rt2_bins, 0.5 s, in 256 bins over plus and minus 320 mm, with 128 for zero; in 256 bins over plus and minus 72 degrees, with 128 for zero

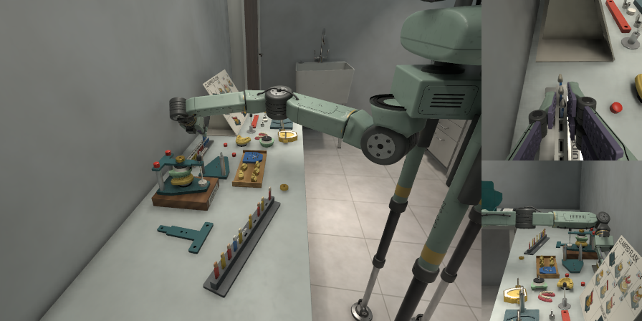R 911 -281 81, 5 -75 -66, -100 -7 0, 14. Base. Camera 427 691 503, 26 -84 -48, -96 -27 -5

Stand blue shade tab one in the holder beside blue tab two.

0 128 128 136 128 128 128 212 128 128 128
